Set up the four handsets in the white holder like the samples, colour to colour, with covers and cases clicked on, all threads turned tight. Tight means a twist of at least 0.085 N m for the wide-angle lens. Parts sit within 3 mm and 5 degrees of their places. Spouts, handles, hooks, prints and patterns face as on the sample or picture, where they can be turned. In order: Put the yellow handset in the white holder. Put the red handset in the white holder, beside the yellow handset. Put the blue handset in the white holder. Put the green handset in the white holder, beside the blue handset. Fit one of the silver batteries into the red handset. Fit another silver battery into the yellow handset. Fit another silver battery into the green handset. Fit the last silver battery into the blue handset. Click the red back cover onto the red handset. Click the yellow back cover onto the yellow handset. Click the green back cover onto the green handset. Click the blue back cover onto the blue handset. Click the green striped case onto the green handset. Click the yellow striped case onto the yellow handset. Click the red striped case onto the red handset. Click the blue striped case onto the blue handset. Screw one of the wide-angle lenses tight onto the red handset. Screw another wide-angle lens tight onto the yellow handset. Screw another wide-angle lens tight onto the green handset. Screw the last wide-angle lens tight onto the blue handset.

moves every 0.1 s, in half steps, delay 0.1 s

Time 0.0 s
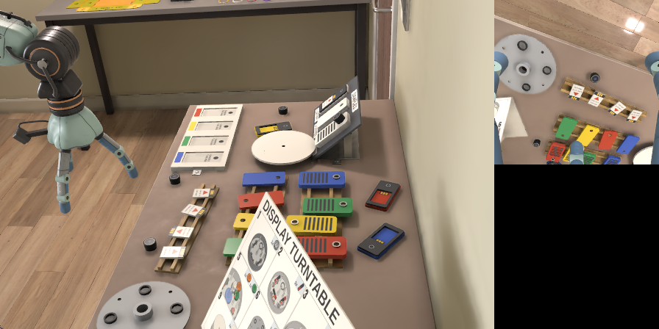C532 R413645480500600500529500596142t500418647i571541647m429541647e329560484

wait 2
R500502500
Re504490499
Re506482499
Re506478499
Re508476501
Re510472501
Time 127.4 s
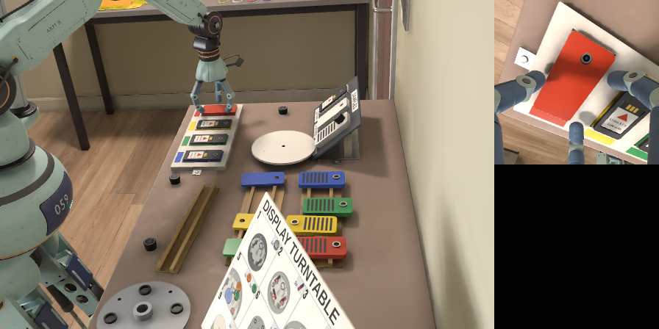C532 R458691645500600500488500401066t500459647i535520647m464520647e412578590

R502498502t500505500i496498500m504498500
R502500502t500510498i489494497m511494497
R502500502t500505500i496498500m504498500
R502502502t500503500i497499500m503498500
R502502502t500510497i488493496m512493496
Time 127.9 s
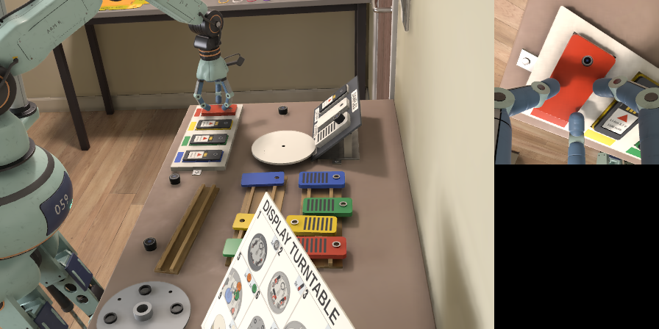C532 R458691645500600500488500401040t500472646i524514646m476514646e413579590

R502502502t500501500i500500501m500500501
R502502502t500498501
R502502502
R502502502
R502506502
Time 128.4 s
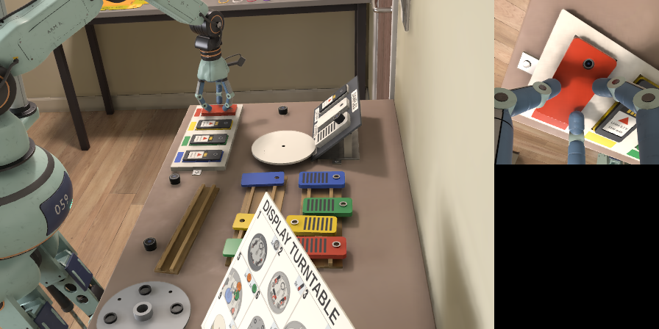C532 R459691646500600500488500401039t500473646i524514647m476514647e413580591

R502510502
R500514500
R500520500
R500526500
R500532500
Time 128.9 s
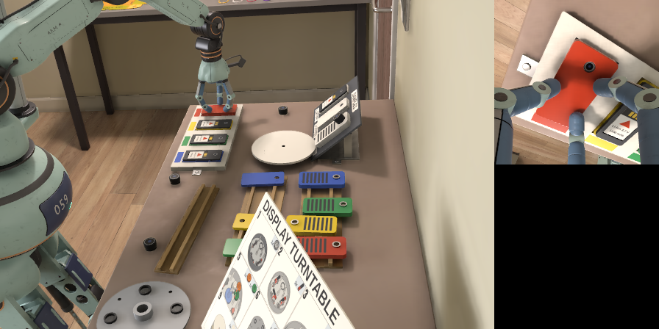C532 R459692646501600500488500401040t500473646i524514646m475514646e413581591

R500536500
R500538500m500499500
Rt500503499i496497499m505497499
Rt500507498i491494497m509494497
R500534498t500505499i493495498m508495498
R500526498t500498501i501499501m500499501
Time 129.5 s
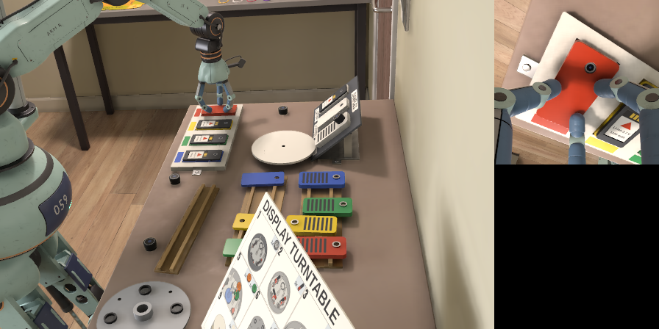C532 R459693646501600501488501401037t500474645i522514645m477514644e413582591

R498510494t500489502i511505503m489505503
R498496494t500486502i514507503m486507503
R500482496t500486502i515508503m485508503
R500470500t500494501i512507502m489506502
R500470500i504502501m497502501
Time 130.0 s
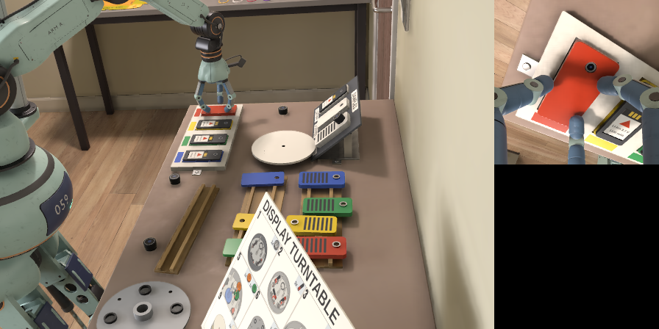C532 R459691646500600500488500401056t500463646i530518646m469518646e413580591

R500480500t500501500i499500500m501500500
R500488500t500501500
hold
hold
hold
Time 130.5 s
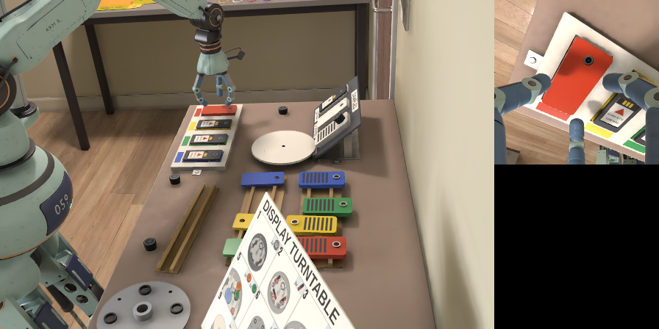C532 R459686646500600500488500401061t500462646i533520647m467519647e412577590

R502492484500494500500t500492500i506503500m494503500
R505482464500486500500
R510472440500480500500
R512470422500476502500
R515472410500472502500
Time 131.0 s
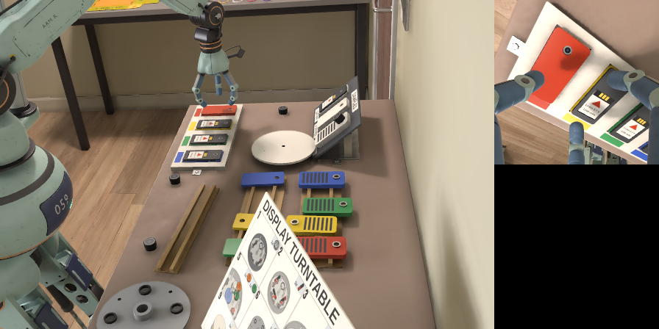C532 R461682636500600500500500400074t500455646i538522647m461522647e413571585

R517478402500470500500
R517488400498470500500
R517496400498470500500
R517500402500470500500
R517500400500470500500
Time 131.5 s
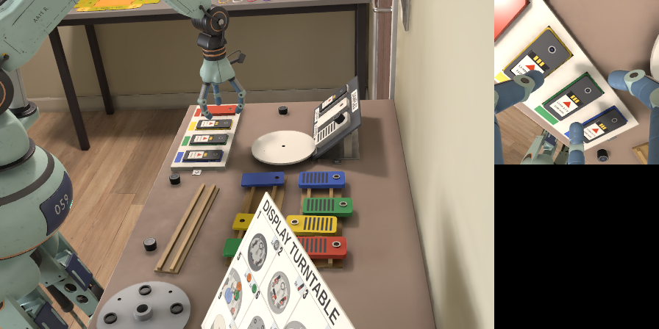C532 R465678610500600500528500404074t500454646i539522647m461522647e415558570

R517500398498470500500
R517500400498470500500
R517500402498470500500
R517500400500472500500
R517500398500472500500
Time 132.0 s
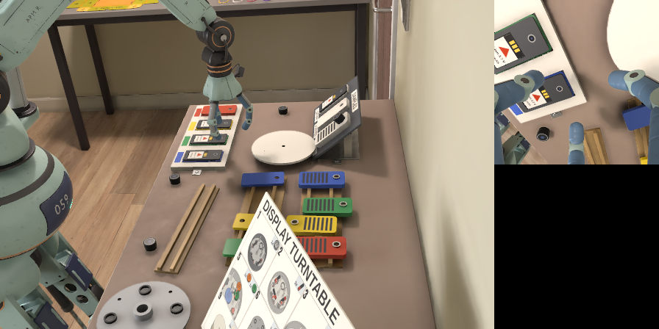C532 R470678582500600500554500416074t500454646i539522647m461522647e417553556

R517500400498470500500
R515500400498470500500
R515500400498470500500
R517500400500470500500
R517500400500470500500
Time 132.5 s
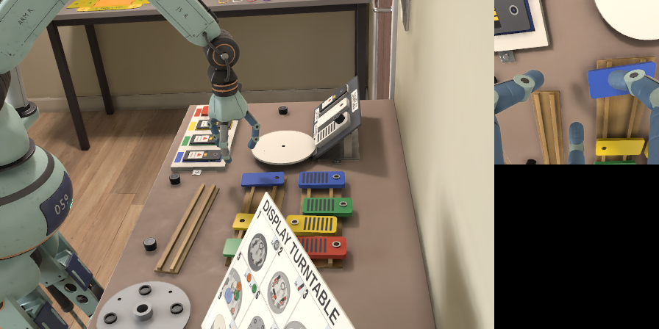C532 R475678554500600500575500434074t500454646i539522647m461522647e419550542

R517500400498470500500
R517500400498470500500
R517504400498470500500
R517510400500470500500
R517518406500470500500
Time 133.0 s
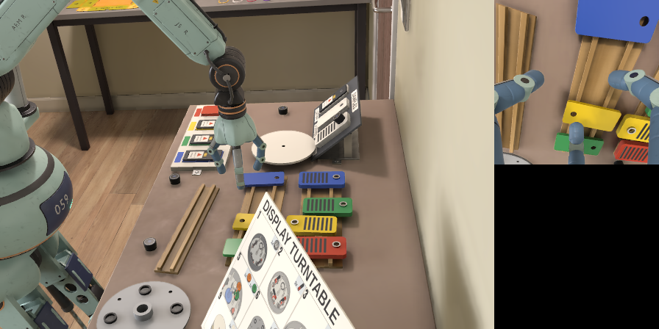C532 R480679527500600500591500458074t500454646i539522647m461522647e421551528

R515524414498472498500
R512524434498478498500
R507520454498486500500
R503510476498492500500
hold
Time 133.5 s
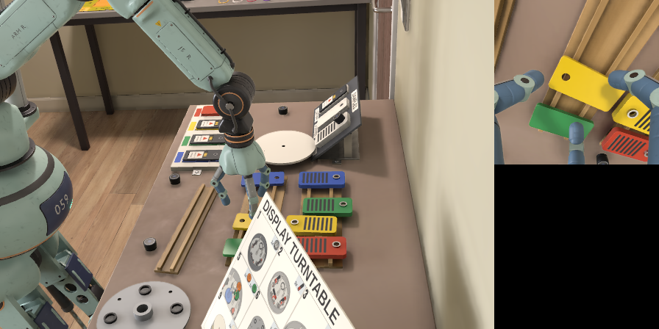C532 R483684508500600500597500478075t500454646i539522647m461522647e425557517

hold
hold
R500516500
R500530500500498500500
R500538500
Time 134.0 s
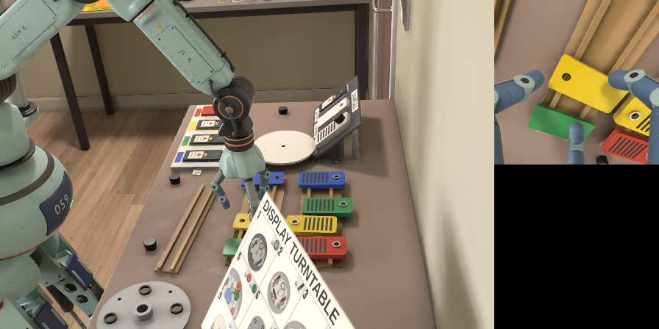C532 R483687508500600500598500478075t500454646i539522647m461522647e426558517

R498538500500498500500
R498534500
R500528500
R500516500
hold
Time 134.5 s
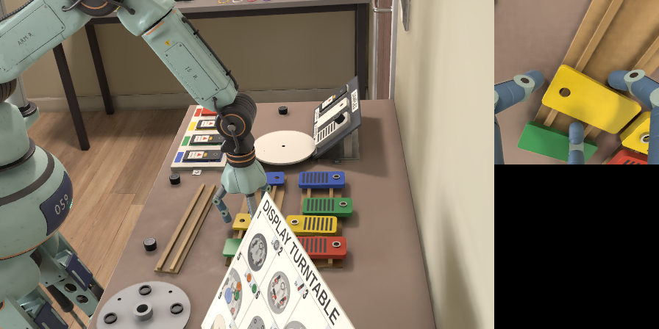C532 R483695508500600500598500480075t500454646i539522647m461522647e430564516

hold
Rt500506500i495497500m505497500
Rt500512500i490494500m511494500
Rt500512500i489494500
Rt500502500i498499500m502499500
Rt500502499i495497498m505497498
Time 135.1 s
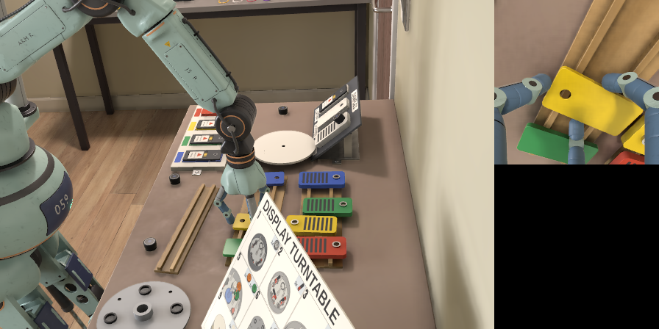C532 R483696508500600500598500480058t500464647i532519647m468519647e430565516

hold
Rt500505499i493497498m507497498
hold
hold
R500480500
R500460504500496500500
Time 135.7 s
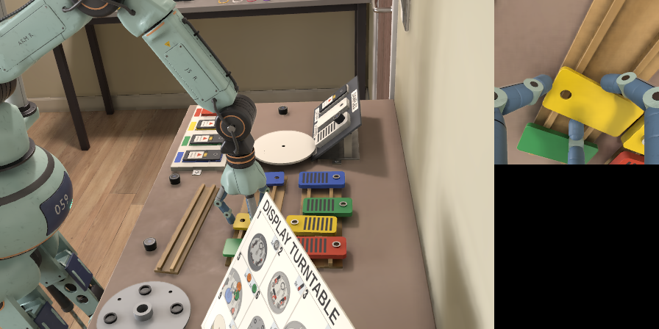C532 R483696508500600500598500480057t500464646i532518646m468518646e430565516

R495450526500478500500
R493446550500458500500
R490450566500444500500
R488458578502436500500
R485470586502430500500
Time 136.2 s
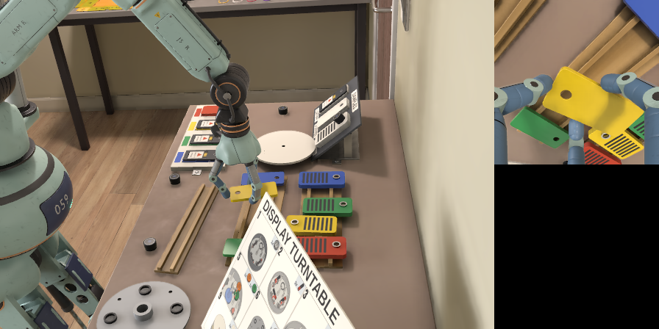C532 R481682520501600500599499514057t500464646i532518646m468518646e424555522

R485480588500430502500
R485492588500432502500
R485498592500430500500
R485500592500430500500
R483500590502432500500
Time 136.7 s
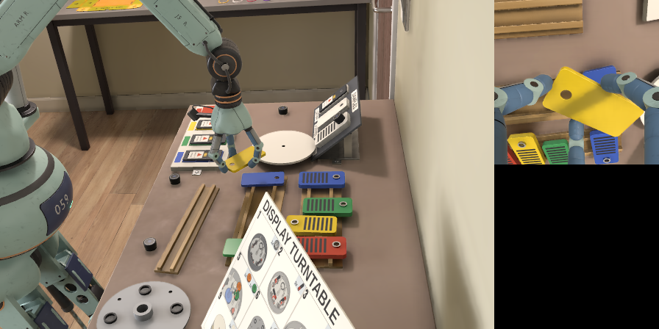C532 R477678542500600500573500568057t500464646i532518646m468518646e420550534

R483500592502432500500
R485500592500432500500
R485500592500430500500
R483500592502430500500
R483500592502432500500
